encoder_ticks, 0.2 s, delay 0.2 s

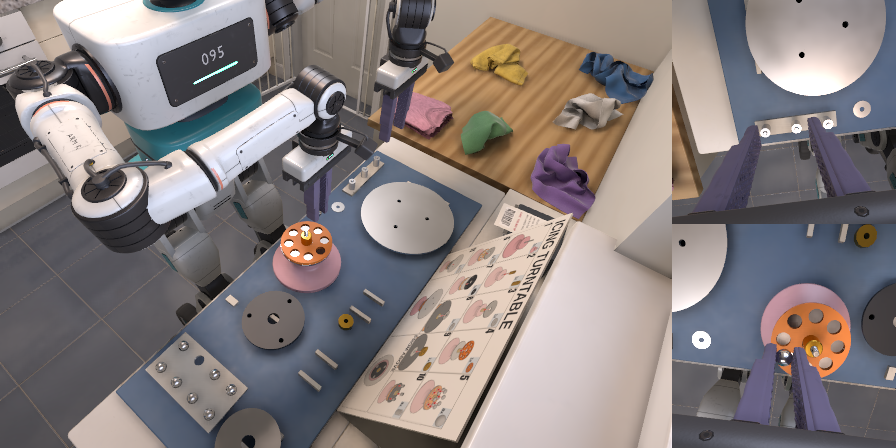R joints 93 14 -83 98 -86 98 -98, 401 -3 158, -1 -1 -100, 5 -100 1, 17. L joints 131 59 -121 120 -71 85 -123, 380 270 186, 0 0 -100, 6 -100 0, 50. Torso joints 335. Base. Camera 735 -376 746, -38 49 -78, 76 65 4
3107,2206,1103,3165,1074,3158,930,17,3534,2723,672,3409,1243,3017,650,50,335,0,0,2048

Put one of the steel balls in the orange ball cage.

3072,2210,1075,3177,1034,3123,933,15,3534,2724,673,3409,1243,3017,650,50,335,0,0,2048
